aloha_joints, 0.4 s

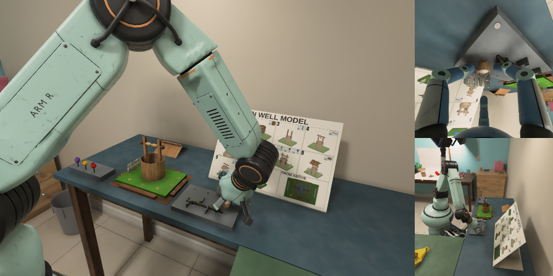R joints 53 28 111 -121 -52 -13, 363 -292 42, 45 32 -83, -16 95 28, 72, tips 0 -28 147, 25 14 147, -65 37 147. Torso joints 184. Base. Camera -148 -398 454, 87 31 -37, 35 -94 4
[0.929, 0.494, 1.936, -2.111, -0.903, -0.229, 0.50, 0.000, -0.028, 0.147, 0.025, 0.014, 0.147, -0.065, 0.037, 0.147, 0.184, 0.000, 0.000, 0.000]

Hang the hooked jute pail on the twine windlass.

[0.929, 0.493, 1.937, -2.109, -0.902, -0.228, 0.43, 0.000, -0.019, 0.147, 0.018, 0.010, 0.147, -0.064, 0.037, 0.147, 0.184, 0.000, 0.000, 0.000]
